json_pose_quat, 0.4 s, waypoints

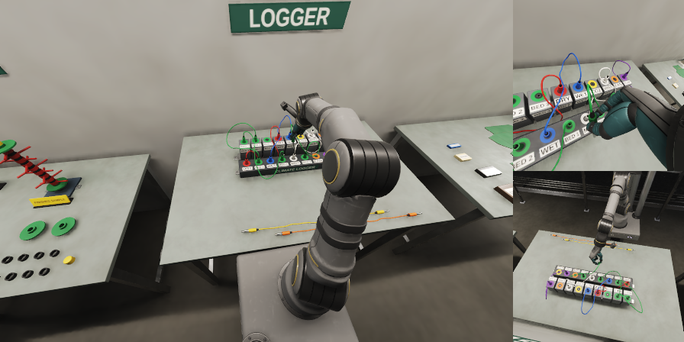R 562 -98 1072, 13 35 -93, 55 -80 -23, 2, tips 13 29 104, 13 50 106, 6 37 54. Base. Camera 15 146 1544, 63 -10 -77, -16 -99 0
{"arm": {"position": [0.562, -0.098, 1.072], "rotation": [0.156, -0.943, -0.271, -0.112], "gripper": 0.002, "thumb": [0.013, 0.029, 0.104], "index": [0.013, 0.050, 0.106], "middle": [0.006, 0.037, 0.054]}, "base": [0.000, 0.000, 0.000]}

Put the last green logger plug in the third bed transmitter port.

{"arm": {"position": [0.641, -0.049, 1.082], "rotation": [0.130, -0.908, -0.273, -0.291], "gripper": 0.000, "thumb": [0.014, 0.043, 0.099], "index": [0.015, 0.037, 0.101], "middle": [0.006, 0.037, 0.053]}, "base": [0.000, 0.001, 0.000]}
